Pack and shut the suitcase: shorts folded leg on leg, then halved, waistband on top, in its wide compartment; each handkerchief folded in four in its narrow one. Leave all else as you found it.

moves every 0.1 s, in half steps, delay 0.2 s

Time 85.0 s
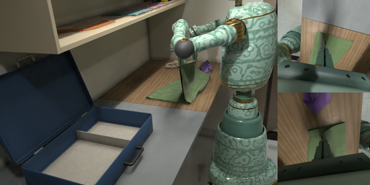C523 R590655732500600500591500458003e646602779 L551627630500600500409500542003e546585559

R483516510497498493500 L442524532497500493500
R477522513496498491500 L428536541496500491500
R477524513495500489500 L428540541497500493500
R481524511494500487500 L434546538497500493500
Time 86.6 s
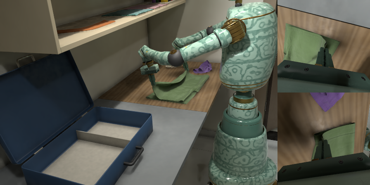C523 R576678740530594486586467461003e629612768 L506671656519598491411521541003e542609604

R495526504 L477556517
R496522502 L480548514
R496518502 L485540510
L491524504
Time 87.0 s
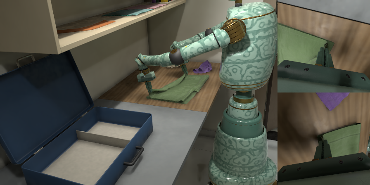C523 R575683741531594485586466461003e627615765 L502682659520598491411522541003e546610619

R499502498
hold
hold
L500500500
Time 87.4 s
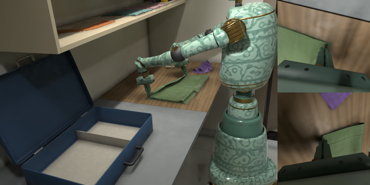C523 R574684741531594486586466461003e627616765 L501685659519598491411521541003e547609625

hold
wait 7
R502498499501500502527 L499500498500500500527
R502498499504500503500 L497500499
R502498499504500503500 L498498501501500502500
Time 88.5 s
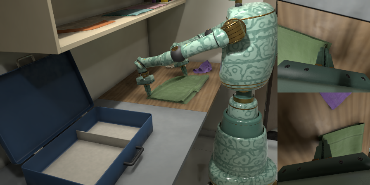C523 R574684741530594486586466461008e627616765 L501685659519598491411521541014e547609625

R498498501503500505500 L496498502502500504500
R487498506506500513500 L485500505505500511500
R477498511509500520500 L474500510508500516500
R471500514510500526500 L469498515509500518500
